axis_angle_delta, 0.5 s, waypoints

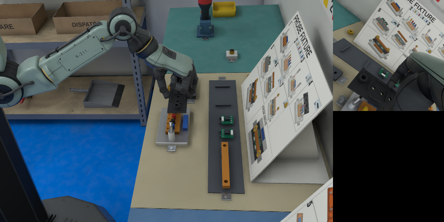R 487 250 114, 1 1 -100, 96 29 1, 29, tips 20 23 148, 20 87 150, 8 54 76, -14 51 68. Camera 841 -585 771, -34 71 -62, 92 37 -8

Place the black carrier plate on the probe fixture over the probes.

position: -1.3 -2.7 -1.9; rotation: -0.74 0.67 -0.06 0.5; gripper: 1.3; thumb: 0.2 2.6 -0.6; index: 0.4 -2.5 -0.6; middle: 0.0 0.0 0.0; ring: 0.0 0.0 0.0
